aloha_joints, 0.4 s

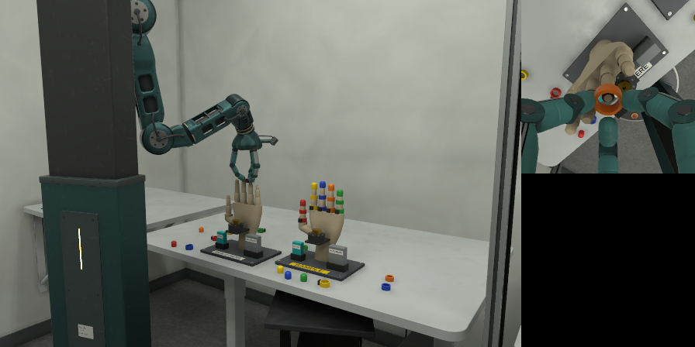R joints 49 2 116 26 -88 142, 342 -227 256, -1 0 -100, -100 8 1, 23, tips 0 -22 152, 19 11 152, -13 7 150. Torso joints 840. Base. Camera -947 -744 459, 93 34 -14, 34 -94 0
[0.852, 0.033, 2.032, 0.461, -1.533, 2.473, 0.15, 0.000, -0.022, 0.152, 0.019, 0.011, 0.152, -0.013, 0.007, 0.150, 0.840, 0.000, 0.000, 0.000]

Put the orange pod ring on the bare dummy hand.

[0.852, 0.003, 1.931, 0.466, -1.415, 2.414, 0.05, 0.000, -0.017, 0.150, 0.012, 0.008, 0.149, -0.013, 0.008, 0.149, 0.840, 0.000, 0.000, 0.001]
